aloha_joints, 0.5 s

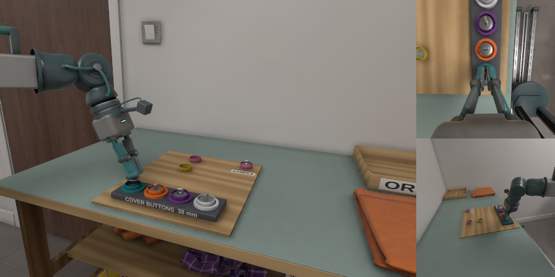R joints -59 87 42 54 -21 -74 61, 427 482 72, 41 2 -91, 4 -100 0, 5. Torso joints 597. Camera 768 -1 320, -31 91 -28, 94 33 3
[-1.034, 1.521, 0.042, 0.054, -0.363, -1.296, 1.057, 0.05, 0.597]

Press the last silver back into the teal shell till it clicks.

[-1.035, 1.483, 0.044, 0.055, -0.367, -1.260, 1.072, 0.00, 0.597]
